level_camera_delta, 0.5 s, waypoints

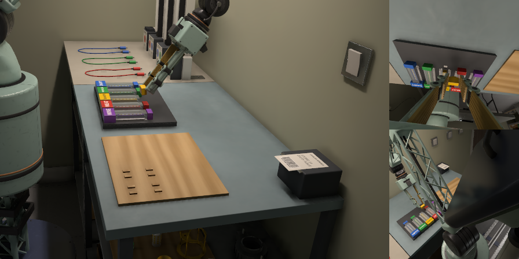R -104 476 1392, -54 82 -19, 30 -2 -95, 35. Base. Camera 1438, 4 41 91, 100 -9 0

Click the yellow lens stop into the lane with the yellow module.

R500537539501502506465 B500500500
